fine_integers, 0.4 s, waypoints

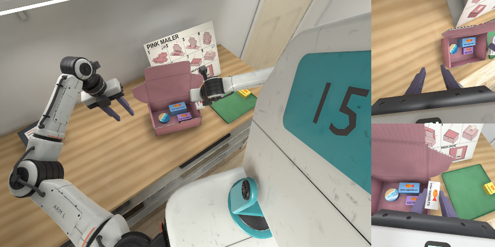R 568 -89 113, 54 -6 -84, -10 -100 0, 39. L 531 253 162, 1 -25 -97, 3 -97 25, 50. Base. Camera 65 147 744, 52 -18 -84, -28 -96 3
56821,-8909,11313,29817,-1455,8736,3864,53086,25286,16202,28841,402,23,5032,0,0,0

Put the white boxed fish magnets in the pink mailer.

57193,7643,10097,30198,168,8890,70,53076,25298,16159,28833,402,23,5032,-19,-3,2
